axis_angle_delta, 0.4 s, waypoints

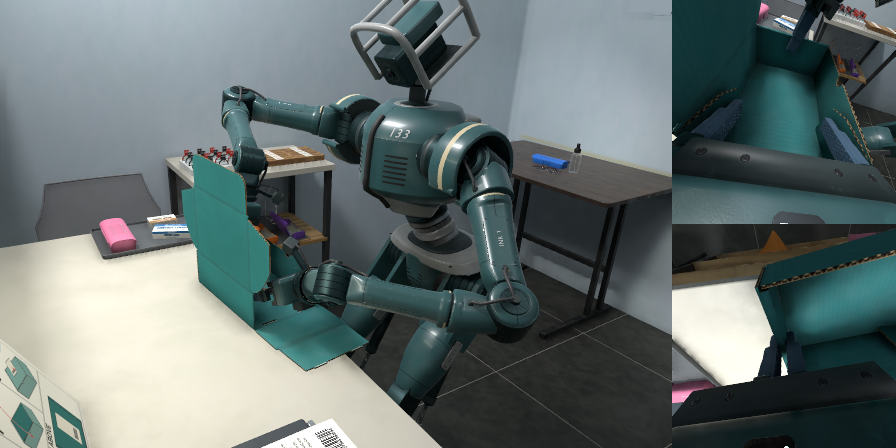R 445 -123 864, 25 3 -97, -11 99 0, 9. L 424 66 849, 9 -90 -42, -99 -10 1, 109. Base. Camera 847 943 1374, -50 -78 -37, -85 53 3

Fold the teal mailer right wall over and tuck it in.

right position: 0.0 0.1 -0.1; rotation: 0.96 0.22 -0.16 0.1; gripper: 0.0
left position: 0.1 -0.2 0.0; rotation: -0.99 -0.12 0.05 0.1; gripper: 11.0
base: 0.0 0.0 0.0
